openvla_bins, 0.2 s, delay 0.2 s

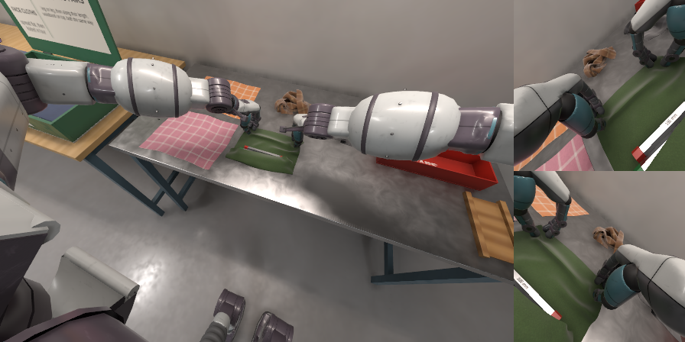R 162 -122 748, 0 51 86, 8 -86 51, 12, tips 22 45 151, 30 77 154, 6 78 154. L -27 -183 788, 3 52 85, -59 70 -41, 10, tips 22 -45 152, 30 -74 154, 6 -76 154. Base. Head 24 57. Camera 584, 0 -54 -84

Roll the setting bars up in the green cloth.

128 129 128 128 128 128 0 130 141 122 127 120 124 128 124 125 127 129 128 128 128 128 0 130 115 121 127 137 124 128 133 126 128 128 128 128 128
